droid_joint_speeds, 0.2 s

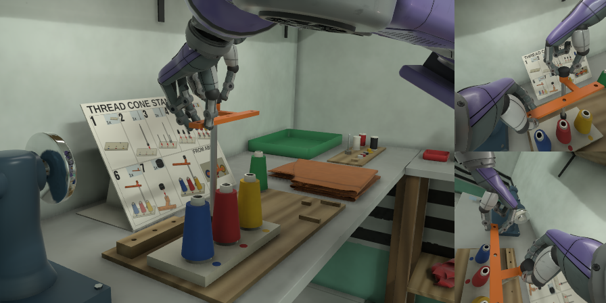R joints 132 19 -91 95 87 -60 28, 511 96 300, 1 -1 -100, 61 79 -1, 22, tips 15 28 124, 24 65 125, 6 65 125, -10 41 60. L joints 147 81 -111 132 77 -58 63, 450 219 267, 1 -31 -95, -100 -1 0, 16, tips 15 -30 124, 24 -61 125, 6 -61 126, -10 -43 56. Torso joints 417. Base. Camera 41 734 360, 55 -81 -21, -82 -57 1

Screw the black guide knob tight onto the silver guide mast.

[0.33, -0.34, -0.25, 0.19, -0.70, -0.78, 2.45, 0.92, 0.000, 0.000, 0.000, 0.000, 0.000, 0.000, 0.000, 0.000, 0.000, 0.000, 0.000, -0.005, 0.00, 0.00, 0.00, 0.00, 0.00, 0.00, 0.00, 0.99, 0.000, 0.000, 0.000, 0.000, 0.000, 0.000, 0.000, 0.000, 0.000, 0.000, 0.000, 0.000, -0.001, 0.000, 0.000, 0.00]
